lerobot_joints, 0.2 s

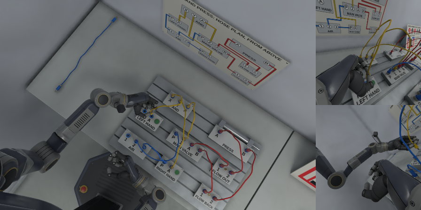R joints 25 -33 -4 85 93 -97 -52, 191 7 149, -29 96 -3, 91 29 29, 13, tips 17 27 106, 18 67 108, 6 43 74, -10 40 66, -21 39 60. L joints 1 11 -19 78 54 -55 -6, 454 -67 102, -27 -68 -68, -93 37 -1, 2, tips 18 -34 106, 19 -58 108, 6 -45 63, -10 -43 55, -22 -42 51. Torso joints 719. Base. Camera 286 -169 1237, 18 8 -98, 42 -91 0
{"right_j1.pos": 25.0, "right_j2.pos": -32.6, "right_j3.pos": -3.8, "right_j4.pos": 84.7, "right_j5.pos": 93.2, "right_j6.pos": -96.5, "right_j7.pos": -51.8, "right_grip.pos": 14, "right_thumb_x.pos": 17.4, "right_thumb_y.pos": 26.9, "right_thumb_z.pos": 106.4, "right_index_x.pos": 17.6, "right_index_y.pos": 67.1, "right_index_z.pos": 107.9, "right_middle_x.pos": 6.4, "right_middle_y.pos": 43.3, "right_middle_z.pos": 74.3, "right_ring_x.pos": -9.9, "right_ring_y.pos": 40.1, "right_ring_z.pos": 65.7, "right_little_x.pos": -21.4, "right_little_y.pos": 39.0, "right_little_z.pos": 59.8, "left_j1.pos": 1.1, "left_j2.pos": 11.2, "left_j3.pos": -19.0, "left_j4.pos": 77.5, "left_j5.pos": 54.3, "left_j6.pos": -54.6, "left_j7.pos": -6.1, "left_grip.pos": 2, "left_thumb_x.pos": 17.8, "left_thumb_y.pos": -34.2, "left_thumb_z.pos": 106.1, "left_index_x.pos": 18.8, "left_index_y.pos": -57.5, "left_index_z.pos": 108.1, "left_middle_x.pos": 6.4, "left_middle_y.pos": -44.6, "left_middle_z.pos": 62.8, "left_ring_x.pos": -10.0, "left_ring_y.pos": -43.1, "left_ring_z.pos": 55.5, "left_little_x.pos": -21.8, "left_little_y.pos": -42.2, "left_little_z.pos": 50.6, "t1.pos": 718.6, "forward.pos": 0.0, "left.pos": 0.0, "turn_left.pos": 0.0}

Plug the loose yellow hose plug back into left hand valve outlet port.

{"right_j1.pos": 25.2, "right_j2.pos": -32.6, "right_j3.pos": -3.8, "right_j4.pos": 84.5, "right_j5.pos": 93.5, "right_j6.pos": -96.6, "right_j7.pos": -52.2, "right_grip.pos": 14, "right_thumb_x.pos": 17.6, "right_thumb_y.pos": 26.9, "right_thumb_z.pos": 106.4, "right_index_x.pos": 17.6, "right_index_y.pos": 67.0, "right_index_z.pos": 108.0, "right_middle_x.pos": 6.4, "right_middle_y.pos": 43.3, "right_middle_z.pos": 74.4, "right_ring_x.pos": -10.0, "right_ring_y.pos": 40.0, "right_ring_z.pos": 65.7, "right_little_x.pos": -20.7, "right_little_y.pos": 39.1, "right_little_z.pos": 59.2, "left_j1.pos": 0.7, "left_j2.pos": 10.8, "left_j3.pos": -18.9, "left_j4.pos": 74.8, "left_j5.pos": 56.4, "left_j6.pos": -52.7, "left_j7.pos": -7.8, "left_grip.pos": 0, "left_thumb_x.pos": 18.7, "left_thumb_y.pos": -42.2, "left_thumb_z.pos": 102.8, "left_index_x.pos": 20.4, "left_index_y.pos": -49.0, "left_index_z.pos": 103.2, "left_middle_x.pos": 6.4, "left_middle_y.pos": -44.1, "left_middle_z.pos": 63.4, "left_ring_x.pos": -10.2, "left_ring_y.pos": -43.4, "left_ring_z.pos": 55.3, "left_little_x.pos": -21.3, "left_little_y.pos": -41.8, "left_little_z.pos": 51.3, "t1.pos": 718.6, "forward.pos": 0.0, "left.pos": 0.2, "turn_left.pos": 0.0}
